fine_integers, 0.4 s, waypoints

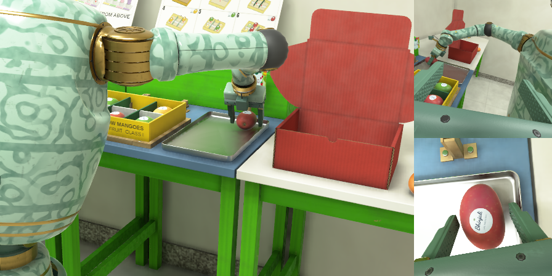R 662 -367 812, 45 0 -89, 1 -100 0, 73. L 346 195 1117, 2 -100 -7, -100 -2 0, 110. Base. Camera -939 -695 1334, 91 25 -34, 28 -96 4
66165,-36660,81179,30553,92,7194,7295,34630,19515,111701,12715,-12534,11872,11000,0,0,0

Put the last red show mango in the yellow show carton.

66217,-36699,81133,30574,93,7244,4895,34630,19536,111695,12706,-12535,11876,11000,-14,-10,0
